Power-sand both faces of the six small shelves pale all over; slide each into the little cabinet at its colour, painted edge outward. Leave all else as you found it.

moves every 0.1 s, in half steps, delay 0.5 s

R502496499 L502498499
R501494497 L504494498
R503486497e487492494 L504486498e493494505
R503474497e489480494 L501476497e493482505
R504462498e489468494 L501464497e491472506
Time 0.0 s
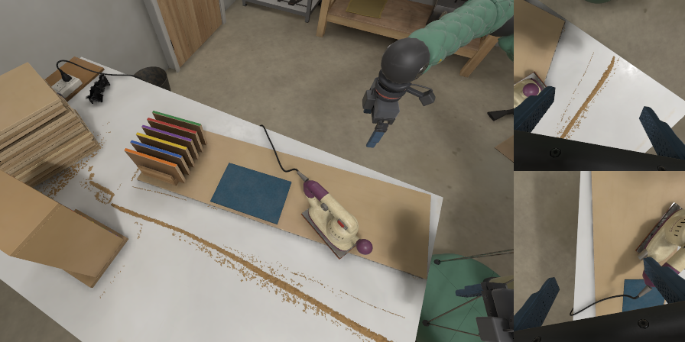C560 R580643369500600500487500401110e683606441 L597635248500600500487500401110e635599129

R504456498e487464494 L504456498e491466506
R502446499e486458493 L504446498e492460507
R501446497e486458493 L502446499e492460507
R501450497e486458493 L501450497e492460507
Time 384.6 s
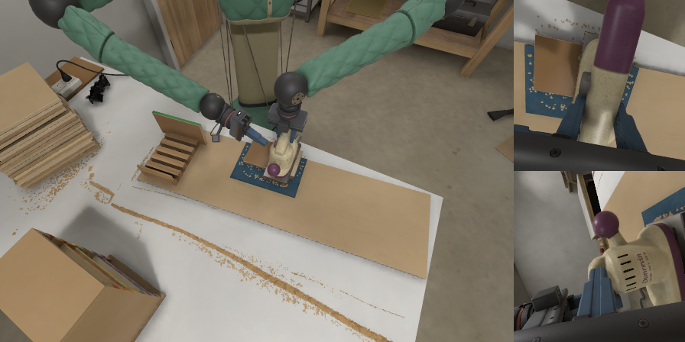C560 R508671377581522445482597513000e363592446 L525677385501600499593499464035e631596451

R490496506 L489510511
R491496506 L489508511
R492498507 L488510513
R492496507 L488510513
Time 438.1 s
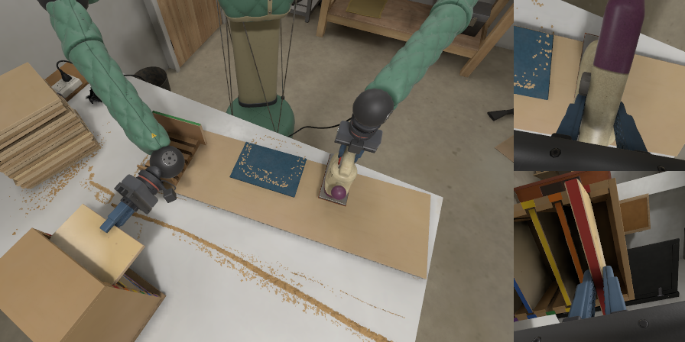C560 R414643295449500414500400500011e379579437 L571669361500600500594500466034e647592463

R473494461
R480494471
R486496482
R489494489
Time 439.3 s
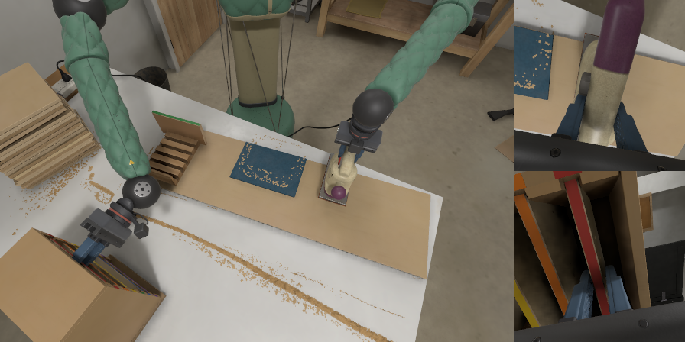C560 R402643275449500414500400500021e389586432 L571669361500600500594500466034e647591463

hold
hold
hold
hold
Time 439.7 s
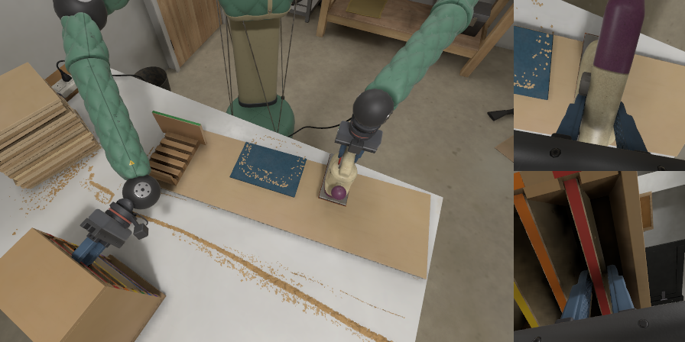C560 R402643275449500414500400500025e390587431 L571669361500600500594500466034e647591463

hold
R497496503
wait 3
R508494519
R516494534
R527490552500500496500
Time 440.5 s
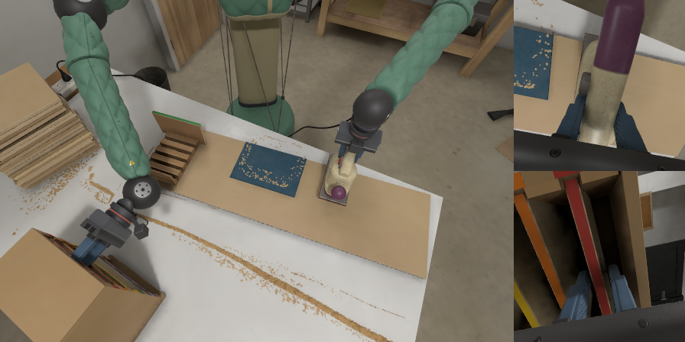C560 R402643275449500414500400500025e389587432 L571669361500600500594500466034e647591463

R535484566499502487503
R536470585500506463500
R534466601500514437512e452482526
R522478623499526418500e440496533
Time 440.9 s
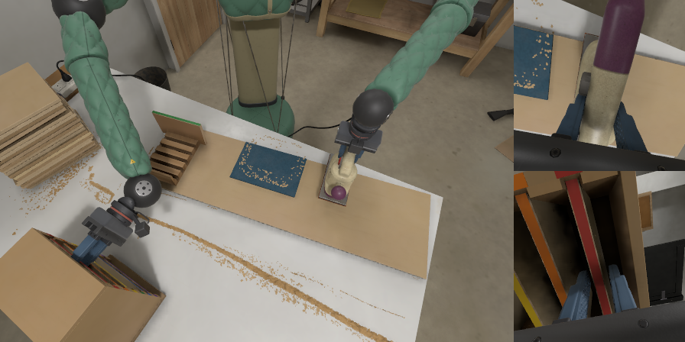C560 R404643278449500414500400500025e387585433 L571669361500600500594500466034e647591463

R511502638497536408510e433518538
R500516644497542406500e429532544
R501522646497544406510e429538548
R504522649498546406500e422544558
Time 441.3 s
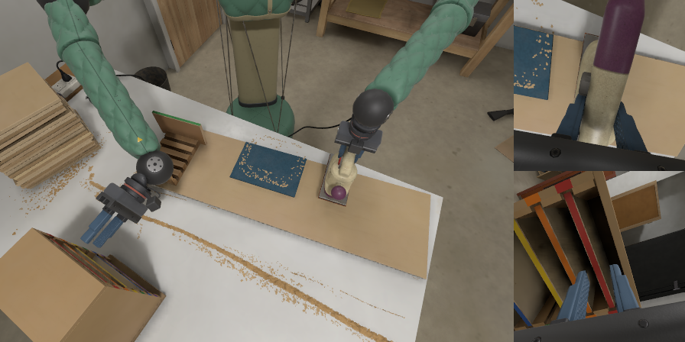C560 R411639295446513417475403500037e375578439 L571669361500600500594500466034e647591463

R505518647497544408509e422542564
R507518650497548408500e423542572
R507518646500552414503e432546571
R507512644503562423500e444536564
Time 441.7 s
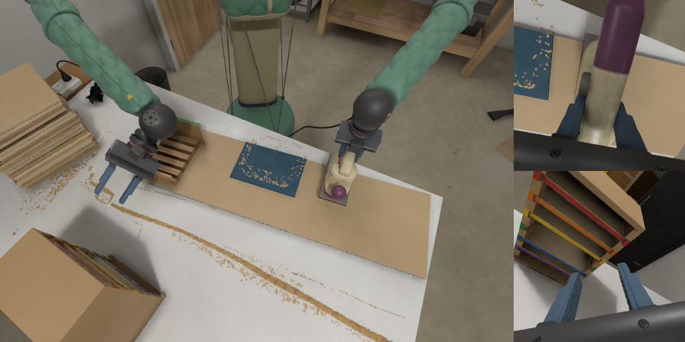C560 R413641325446549431422440518057e356581452 L571669362500600500594500465034e647592463

R504510643508572434500e458522551
R501516642518582448500e471520535
R499514641522588454500e480518530
R500512644526594457500
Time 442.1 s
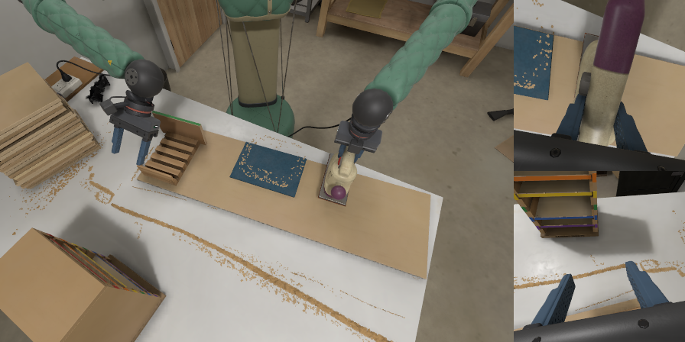C560 R414646355468577445412497548069e337590469 L571670362500600501594500466034e647593463

R501512642528594458500
R502508627525584462500
R502506611521572468500e474506547
R504502580516552476500
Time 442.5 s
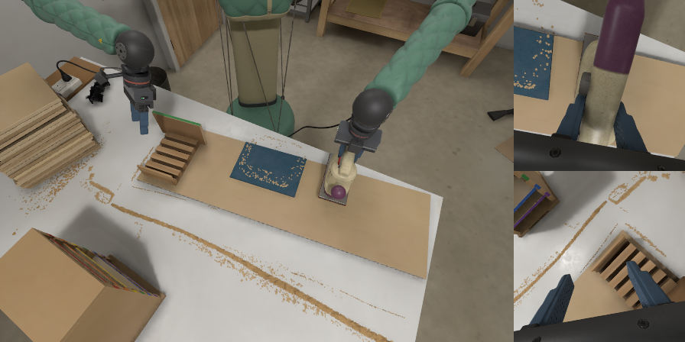C560 R414649385478592469457520588069e327593482 L571669361500600500594500466034e647592462

R504500548511532485500
R505498522506516493500
hold
hold
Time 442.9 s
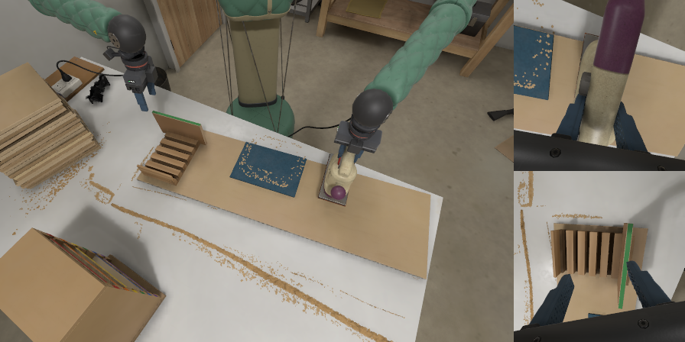C560 R414651409491599492514509599069e321595491 L571669361500600500594500465034e646592462

hold
hold
hold
hold
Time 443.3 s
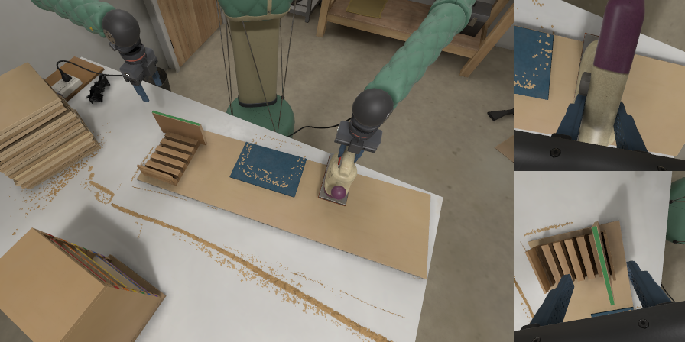C560 R415652417499600499534501594069e317595499 L571669361500600500594500466034e647592462

R503496503
hold
R503496503
hold
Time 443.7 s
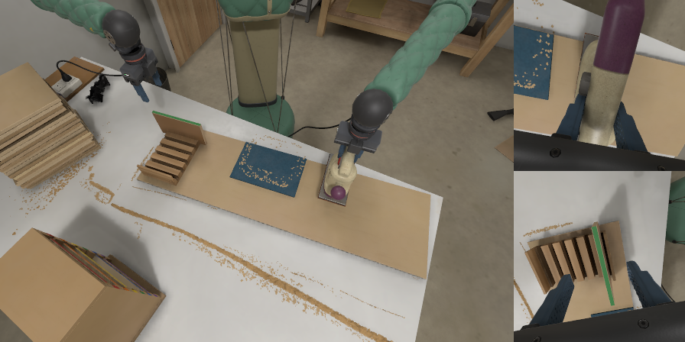C560 R415652417499600500534500594069e317595499 L571669361500600500594500465034e646592462

hold
R509508501500502500494
R518524497500502500475
R530548490
R540566486500500500484
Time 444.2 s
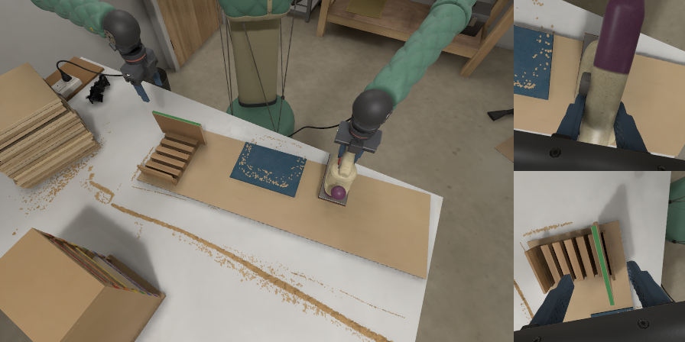C560 R415652417499600500534500594069e317595499 L571669361500600500594500466034e646592462

R544576486
R540576488499500498496e533528448
R529564492
R516554498
R505548502
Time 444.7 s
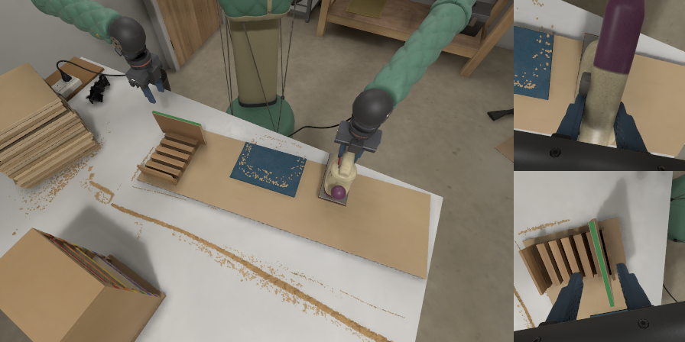C560 R419659415500600500535500594034e321598493 L571669361500600500594500466034e646592462

R503540503
R503526501
R503514501
R502504504
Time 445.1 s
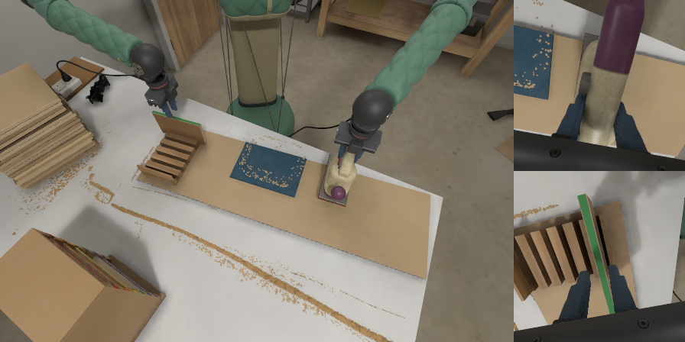C560 R426675413500600500535499594025e324603487 L571669361500600500594500465034e646592462

R502498504
hold
R501496502498500501475
hold
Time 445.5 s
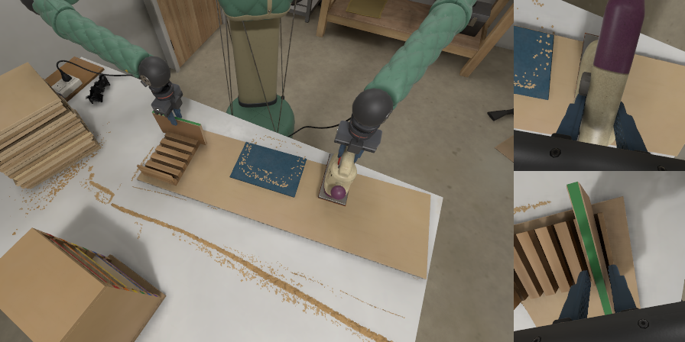C560 R427683412501600500535500594025e325606486 L571669361500600500594500466034e646592462

hold
hold
hold
hold
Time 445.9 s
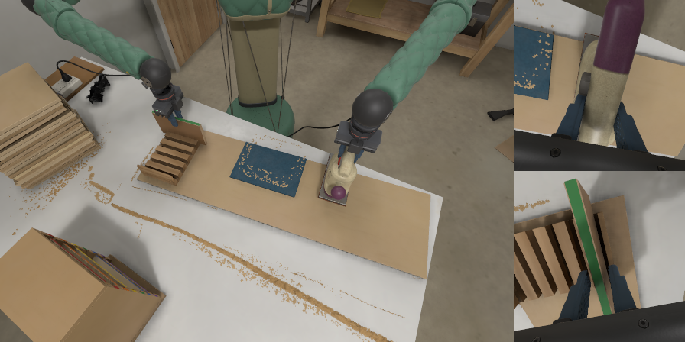C560 R427684413500600500535500594025e325606486 L571669361500600500594500466034e646592462

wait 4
R503496501
hold
hold
R501496502
hold
R501492502
R501476502
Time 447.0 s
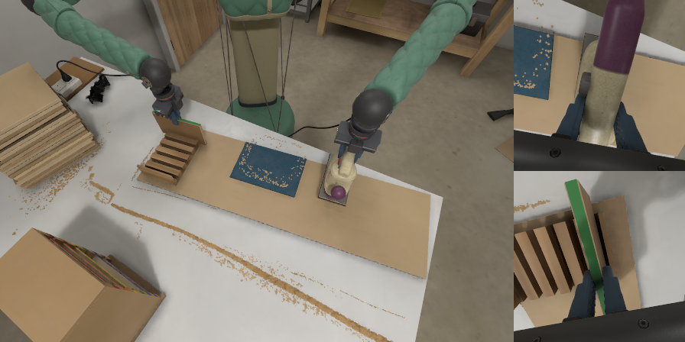C560 R427684412500600500535500594011e325606486 L571669361500600500594500466034e646592462

R501456502
R502428504e506478487
R505412502e504470488
R520408501493500503500
R541418494485500506500
R575446489472500511500
R604460480461500516500
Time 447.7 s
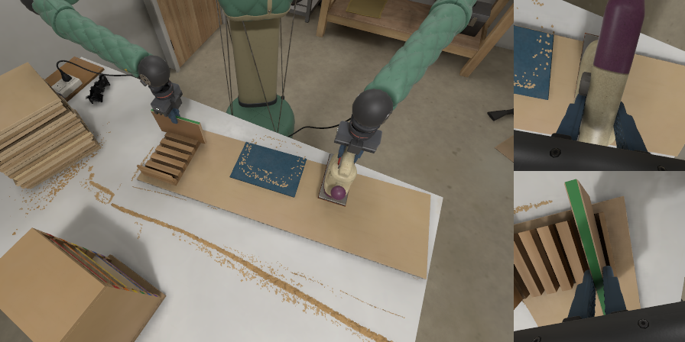C560 R427679412500600500535500594011e325603487 L571669361500600500594500466034e647592462

R618482478455500516500
R621502479453500517500e598516389
R615524481453500517500e607524392
R615538481451500518500e621538393
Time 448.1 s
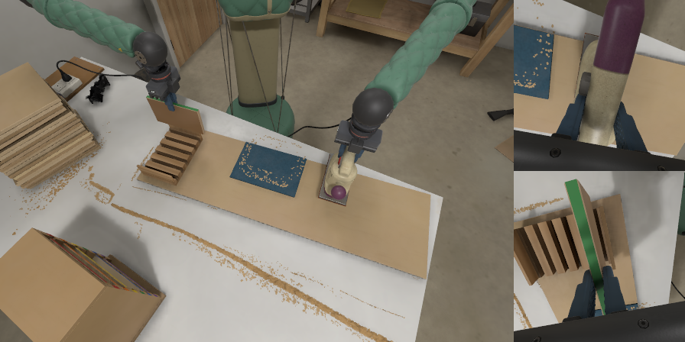C560 R432662411497600492535509593011e328599481 L571669362500600500594500466034e647592462

R614550482451498518500e631550397
R614552482451498518500e642554404
R612556483455500516500e646556417
R612556485458500515500e650554428
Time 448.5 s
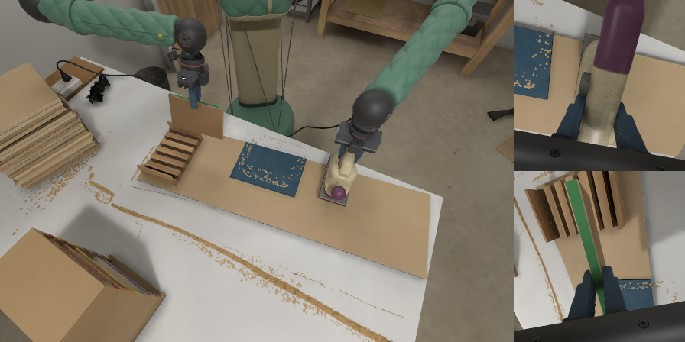C560 R456660406485591460532542585011e346601460 L571669361500600500594500466034e646592462

R610562488463500515500e651558441
R604566490467500514500e645560454
R599564490468500513500e642556466
R594564492472498511500e635556478
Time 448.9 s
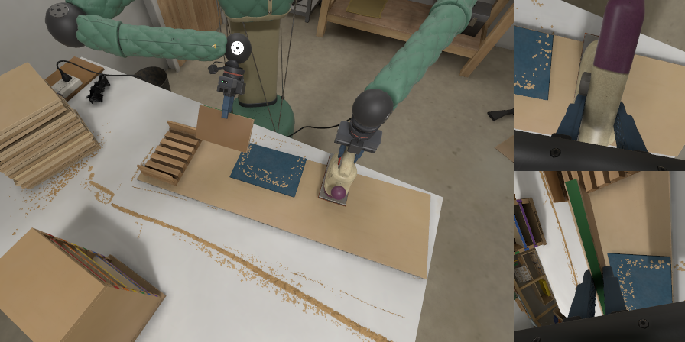C560 R480670401475569432524573564011e374611440 L571670361500600501594500465034e647592462

R575558493478498509500e608548489
R546550496485500506500e575542498
R519540499e542532502
R504534500498500501510e519526505
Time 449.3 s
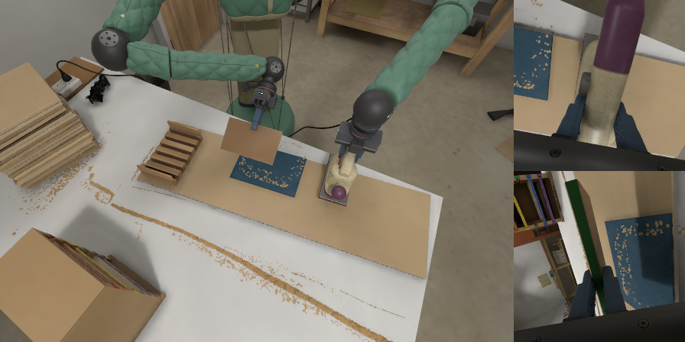C560 R504684398469546417516589543011e405622430 L572669361500600500594500466034e647592463

R498518501498500501507
R496504500498500501537
hold
R497498499500500500540
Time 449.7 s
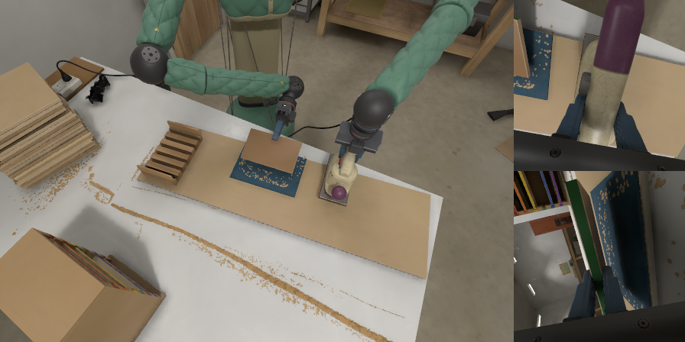C560 R518696396467531411511595529011e422630428 L572669361500600500594500466034e646592462

R497498497500500500531
R496496500500500500525
R497494503
R501494513
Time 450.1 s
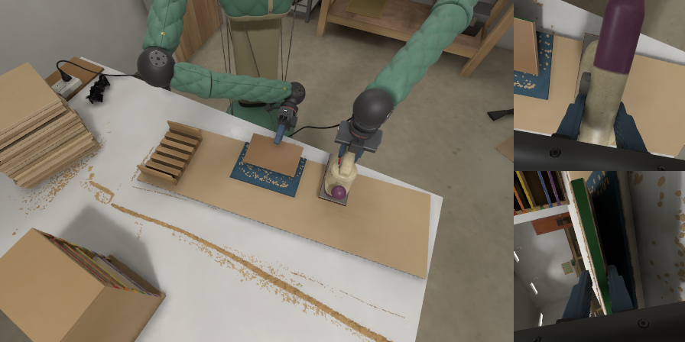C560 R518700396467531411511595529036e422632429 L571669361500600500594500466034e647592462

R507492534
R514488555501500497500e520508501
R509480559503500497500e526478489
R499474556504500498500e547418472
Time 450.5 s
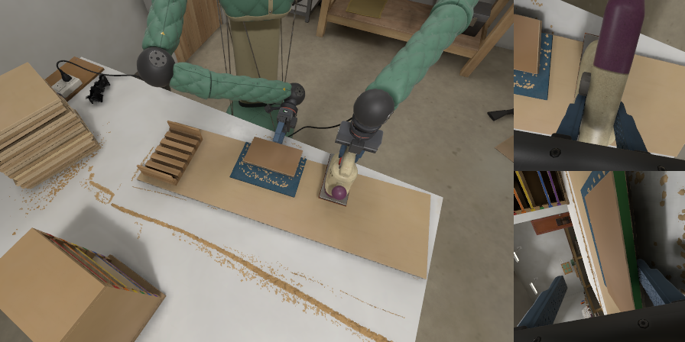C560 R518700395467531411510595529090e422632429 L572669361500600500594500466034e647592462

R493470552504500498500e558386468
R484458562507500497500e554376474
R474450575512502497500e541384483
R472444580512502497500e532396489
